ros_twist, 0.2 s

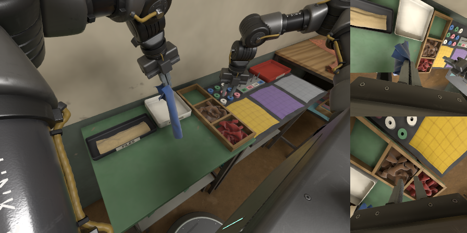R 466 -393 147, 0 0 -100, -67 -74 0, 26. L 523 -82 297, -1 -30 -95, -8 -95 30, 3. Base. Camera 161 175 615, 52 -43 -74, -60 -80 5

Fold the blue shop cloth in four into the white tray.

right_twist: {linear: {x: 0.008, y: -0.030, z: -0.004}, angular: {x: 0.01, y: -0.04, z: -0.18}}
right_gripper: {position: 0.026}
left_twist: {linear: {x: 0.118, y: -0.034, z: 0.016}, angular: {x: -0.18, y: 0.00, z: 0.05}}
left_gripper: {position: 0.005}
cmd_vel: {linear: {x: 0.000, y: 0.000}, angular: {z: 0.00}}
